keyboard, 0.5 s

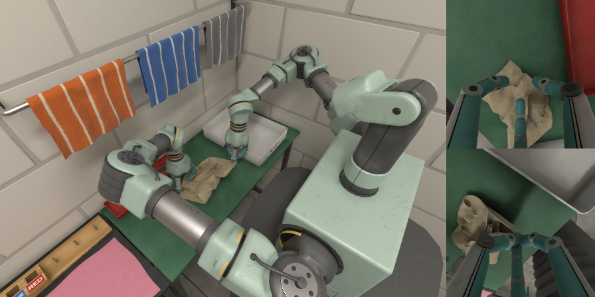R 28 721 646, -6 99 -8, 78 0 -63, 0, tips 0 -6 142, 1 4 139, -10 -2 142. L -178 749 551, 0 100 0, -88 0 48, 43, tips 0 30 146, 25 -15 146, -25 -15 146. Base. Camera 1625, -2 72 70, 100 3 0

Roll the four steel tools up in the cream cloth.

R> d1 r1 s1 z27 L> d1 s1
